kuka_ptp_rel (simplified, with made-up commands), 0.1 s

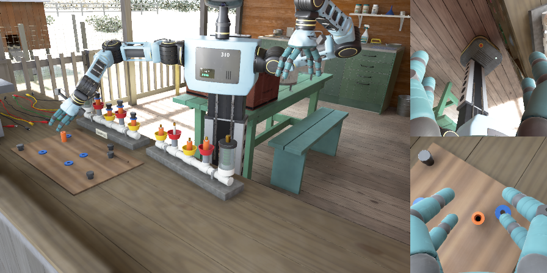R joints 81 88 -98 104 -136 81 15, 423 -592 972, 13 -64 -76, -98 -20 0, 54, tips 18 -35 131, 19 35 131, -19 35 131, -19 -36 131. L joints 161 72 -125 110 -59 115 -11, 349 339 1254, 0 0 -100, 64 -77 0, 112, tips 19 66 131, 19 -66 131, -19 -66 131, -19 66 131. Torso joints 751. Base. Camera 1413 355 1465, -88 -27 -40, -31 95 3

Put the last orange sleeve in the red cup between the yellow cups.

R: GRIP(54.4)
